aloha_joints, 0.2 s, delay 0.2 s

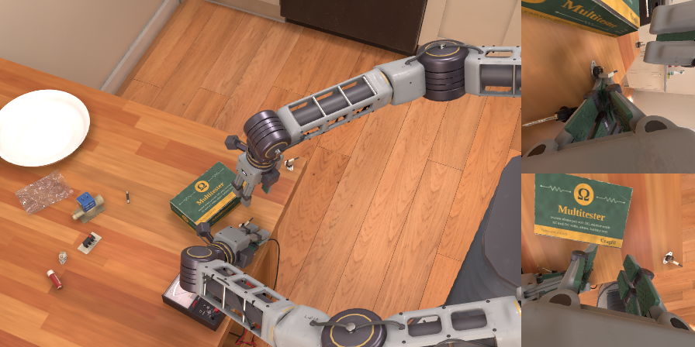R joints 72 2 -74 57 -123 88 80, 689 45 85, 18 -6 -98, -47 -88 -3, 46. L joints 73 30 -102 51 152 -69 168, 651 113 18, -18 -81 -56, -5 -56 83, 0. Torso joints 415. Camera 301 874 1429, 23 -53 -82, -92 -39 -1
[1.280, 0.529, -1.772, 0.894, 2.657, -1.205, 2.933, 0.00, 1.258, 0.038, -1.300, 0.997, -2.152, 1.542, 1.400, 0.41, 0.415]

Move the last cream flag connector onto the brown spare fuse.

[1.258, 0.492, -1.790, 0.841, 2.644, -1.207, 2.938, 0.00, 1.256, -0.119, -1.304, 0.744, -2.128, 1.456, 1.292, 0.34, 0.414]
